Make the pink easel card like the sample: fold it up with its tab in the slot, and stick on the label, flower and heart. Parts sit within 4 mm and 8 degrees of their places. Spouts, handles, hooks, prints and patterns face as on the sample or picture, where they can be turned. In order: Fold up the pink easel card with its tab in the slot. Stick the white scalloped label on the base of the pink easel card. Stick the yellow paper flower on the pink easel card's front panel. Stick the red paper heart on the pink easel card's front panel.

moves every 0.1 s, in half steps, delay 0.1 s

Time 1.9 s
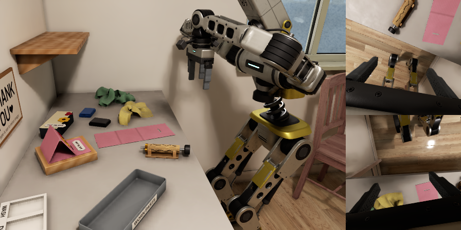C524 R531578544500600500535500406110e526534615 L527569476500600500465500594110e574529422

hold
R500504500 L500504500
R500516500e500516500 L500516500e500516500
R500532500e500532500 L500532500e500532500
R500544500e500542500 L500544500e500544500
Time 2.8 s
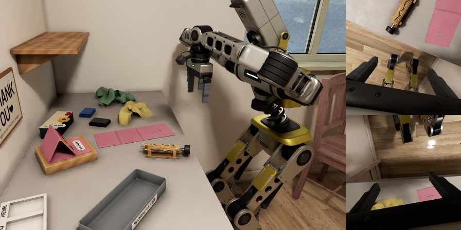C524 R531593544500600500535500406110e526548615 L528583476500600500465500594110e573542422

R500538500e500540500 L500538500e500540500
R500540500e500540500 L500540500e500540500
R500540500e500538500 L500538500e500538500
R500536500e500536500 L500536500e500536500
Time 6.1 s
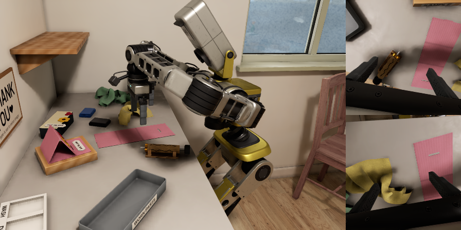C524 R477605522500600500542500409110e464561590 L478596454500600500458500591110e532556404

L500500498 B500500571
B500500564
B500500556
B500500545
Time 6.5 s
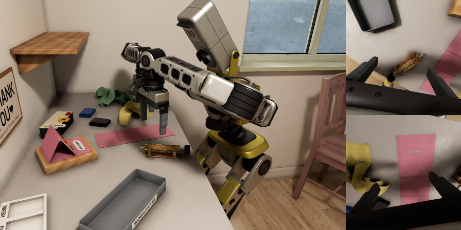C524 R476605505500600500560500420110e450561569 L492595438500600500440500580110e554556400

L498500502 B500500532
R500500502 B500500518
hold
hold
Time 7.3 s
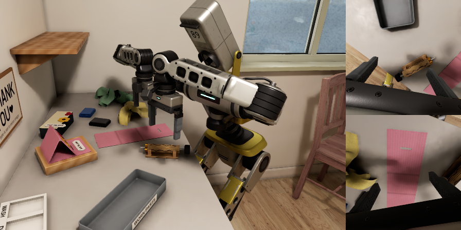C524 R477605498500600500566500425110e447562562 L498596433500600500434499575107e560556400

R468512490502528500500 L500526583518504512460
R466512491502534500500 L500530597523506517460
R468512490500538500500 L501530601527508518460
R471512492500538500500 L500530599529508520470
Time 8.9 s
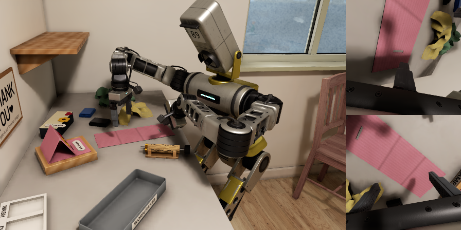C524 R454614491502600502466503406110e445565560 L498623504464568564467426559000e545585402

R477510493500536502500
R475512494500538502500
R475514492500538500500
R473516492502536500500e499498492 L500500500
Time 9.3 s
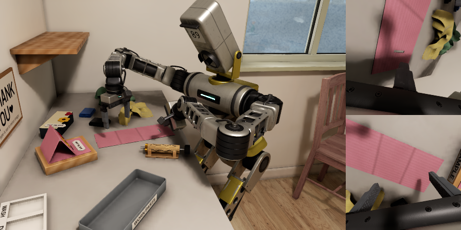C524 R449616489502600502441503420110e445566560 L498623504464568564467426559000e545585402

R472518490502534500500e499496490
R474520490500532500500
R479522493500528500500
R485520494500520500500
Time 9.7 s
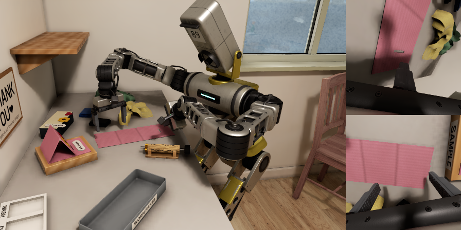C524 R443621487503600502422504437110e444566557 L498623504464568564467426559000e545585402

R492510497
R498504500500502500500
R500500500
hold
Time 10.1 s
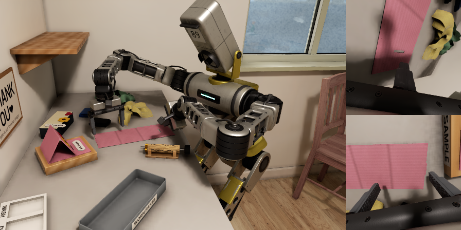C524 R442623486504600502418504442110e444566557 L498623504464568564467426559000e545585402

R500502498 L500502500
R495514493 L506510497
R490526489500500502500 L510518497
R491532491 L506524497
R495530497 L502524500
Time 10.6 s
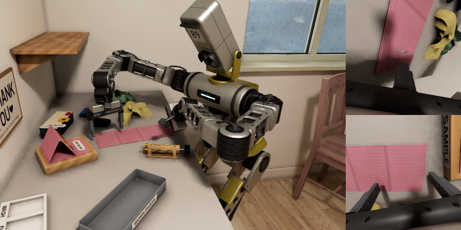C524 R440626485503600502418504442110e443568555 L500626504464568564467426559000e545588401

R498522500 L500520500
R502514502 L500514500
R507506503 L500510500
R511502504500500498500
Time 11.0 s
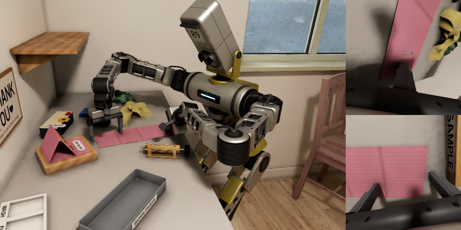C524 R440631485503600502418503442110e443569555 L500629504464567565467426558000e546590401

R511500504
R508498503502500498500
R508492503
R508484503501498496500
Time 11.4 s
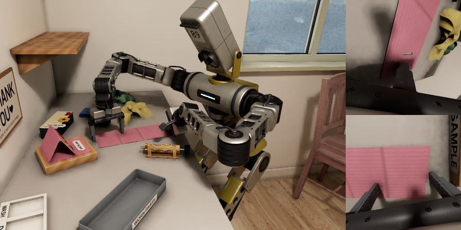C524 R441630485503600502418504443110e443569556 L500629504464567565467426558000e546590401

R510476503497500492500
R512468502492502489500
R521460505490508487500 L495508497
R529454506489512483500
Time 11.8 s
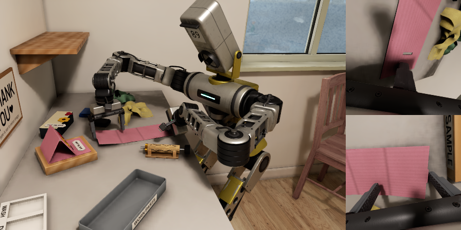C524 R442624485507600498417505445110e444568559 L500629504464567565467426558000e546590401

R540450508491516481500e510488527
R548450509495518480500
R555456514501518482500
R557470516506514483500
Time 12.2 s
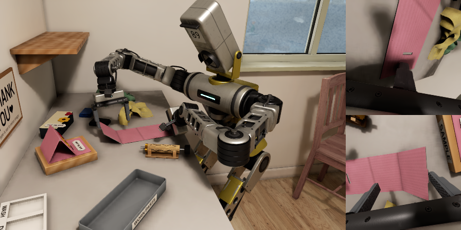C524 R450613487517598490411510456110e446566564 L500629504464567565467426558000e546590401

R555494518511506492500
R549520519516500500500
R534548513517498506500
R517564508517496506500
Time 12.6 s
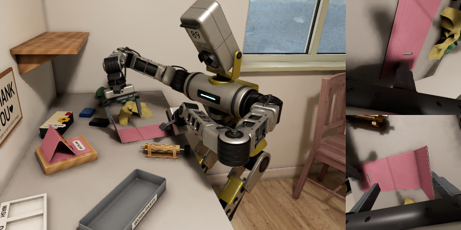C524 R461614491519598497409517461110e446565563 L500629504464567565467426558000e546590401

R507556503515496504500
R504540501510498503500e495498480
R502522502
hold
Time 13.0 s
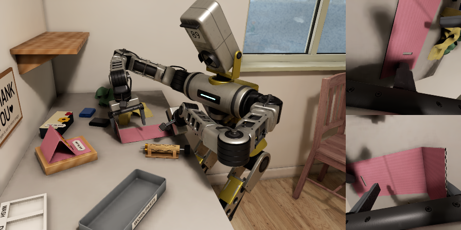C524 R463625491516598507409517461110e445566559 L500629504464567565467426558000e546590401

hold
hold
R502490502
R507478505
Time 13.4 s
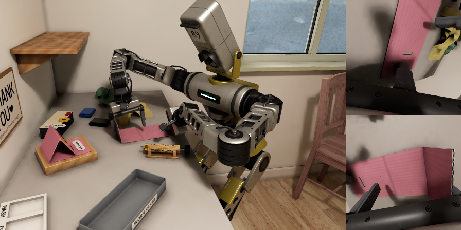C524 R463625492516598507410517461110e445566559 L500629504464567565467426558000e546590401

R513460508
R524448513
R535442515
R541442518502500500494
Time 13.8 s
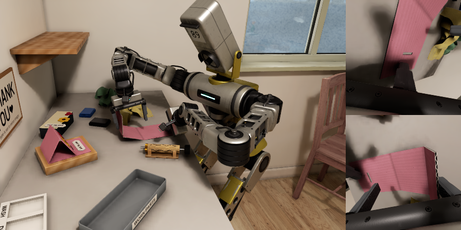C524 R466615493515599506409517461110e446562561 L500629504464567565467426558000e546590401

R543444520
R545452520500500498485
R545462520e514476510
R547472519500500500487
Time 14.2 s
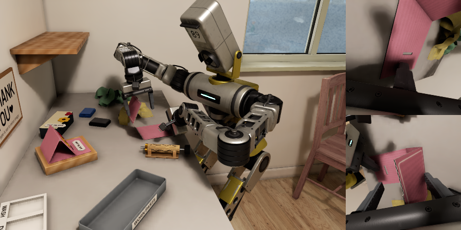C524 R476604497515599506409517461089e449557563 L500629504464567565467426558000e546590401

R554492522502500500500
R556514524
R543528518
R528534512500500498486
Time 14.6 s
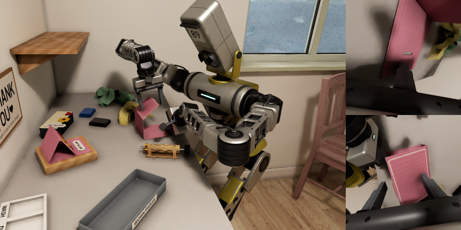C524 R487604502515599507409516461076e450556564 L500629504464567565467426558000e546590401

R513532506
R507534503502500498483 L497508496498500498500
R507538503
R507544505
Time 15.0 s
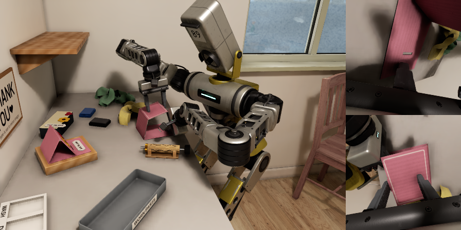C524 R489606503512599504409512461058e450556564 L500629504462567564469425559000e546590401

hold
hold
hold
hold
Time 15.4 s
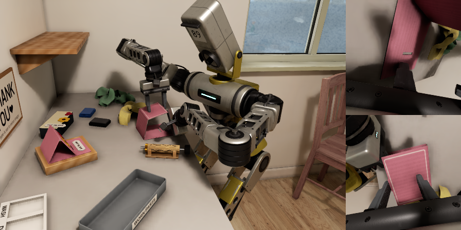C524 R489606503509600503408509461057e450555564 L500629504462566565470425559000e546590401

hold
hold
hold
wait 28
R515552508
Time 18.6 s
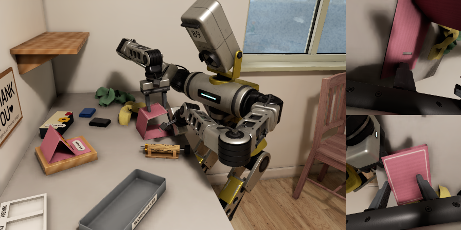C524 R489606503508600503408509462057e450555564 L500629504462566565470425559000e546590401

R522566511
R496502499500500500510 L496502499500500498500
L496502499501500496500
R497502496504500487490
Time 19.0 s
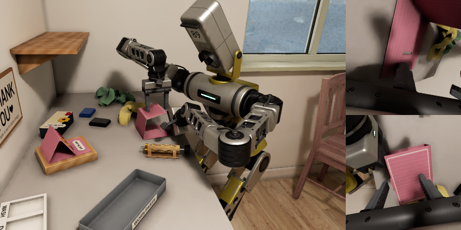C524 R489606503502600501408502461067e450554564 L500629504461566564471425559000e546591401

hold
hold
hold
R500498502503502492512
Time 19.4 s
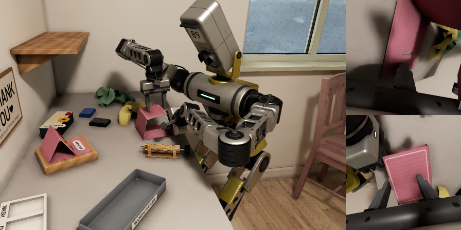C524 R489606503507600503408507461057e450555564 L500629504462566565470425559000e546590401

R500494502504502487500
R496496501506502485500
R492500497506502487500
R492506497503500492500
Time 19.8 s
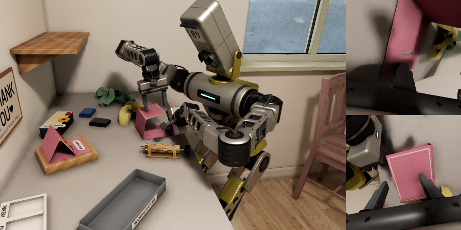C524 R488605503517598506409518463069e449557564 L500629504462566565470425559000e546590401

R494510499
R500516502500500500500
R507518503
R513518506
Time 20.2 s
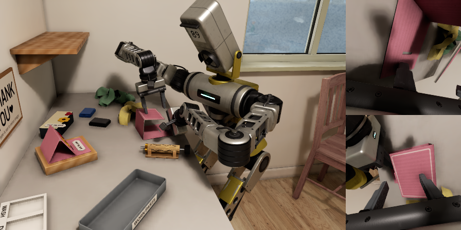C524 R488608503518598507409519463069e448559564 L500629504462566565470425559000e546590401

R515518506
R513516506
R509512505
R505508503
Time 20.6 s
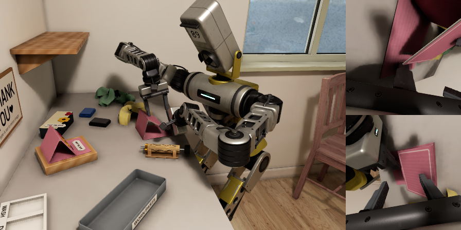C524 R491610504518598507409519463069e448559564 L500629504462566565470425559000e546590401

hold
hold
hold
R507508503
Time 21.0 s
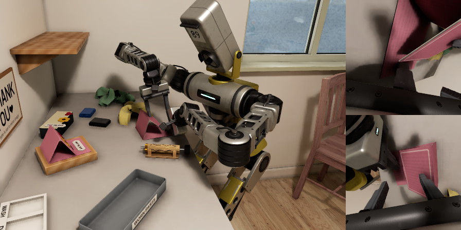C524 R491611504518598506409519463069e448559564 L500629504462566565470425559000e546590401

R513516506e502496498
R515518506
R511514504
R507510503
